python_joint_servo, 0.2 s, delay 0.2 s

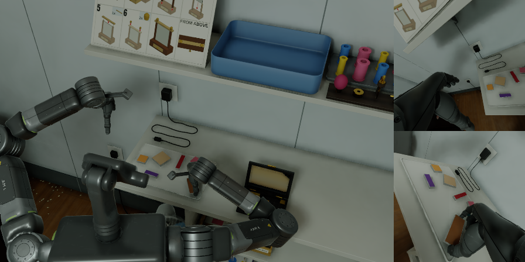R joints 51 57 -38 131 47 -87 47, 460 -226 19, 1 0 -100, 99 14 1, 48, tips 15 4 124, 15 90 125, 6 43 66, -10 41 58, -21 41 53. L joints 128 23 -74 93 82 -103 68, 503 48 323, 0 0 -100, -100 0 0, 96, tips 15 12 123, 21 -106 124, 4 -106 125, -13 -107 122, -28 -104 102. Torso joints 172. Camera -554 -212 1255, 73 -2 -69, -3 -100 -1
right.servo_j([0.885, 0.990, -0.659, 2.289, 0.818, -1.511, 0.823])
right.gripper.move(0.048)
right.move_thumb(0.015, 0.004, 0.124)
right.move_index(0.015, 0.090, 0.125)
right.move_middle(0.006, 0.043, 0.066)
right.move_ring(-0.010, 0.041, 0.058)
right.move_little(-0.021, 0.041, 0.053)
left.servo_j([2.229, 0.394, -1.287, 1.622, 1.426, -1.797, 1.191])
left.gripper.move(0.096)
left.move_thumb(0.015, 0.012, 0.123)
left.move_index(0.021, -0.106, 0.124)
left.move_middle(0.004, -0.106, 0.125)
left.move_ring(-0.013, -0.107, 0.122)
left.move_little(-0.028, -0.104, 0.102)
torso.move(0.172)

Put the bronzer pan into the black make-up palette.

right.servo_j([0.843, 1.186, -0.529, 2.297, 1.083, -1.337, 0.586])
right.gripper.move(0.033)
right.move_thumb(0.016, 0.015, 0.125)
right.move_index(0.016, 0.079, 0.126)
right.move_middle(0.006, 0.044, 0.063)
right.move_ring(-0.010, 0.041, 0.056)
right.move_little(-0.021, 0.042, 0.051)
left.servo_j([2.230, 0.394, -1.286, 1.624, 1.427, -1.798, 1.192])
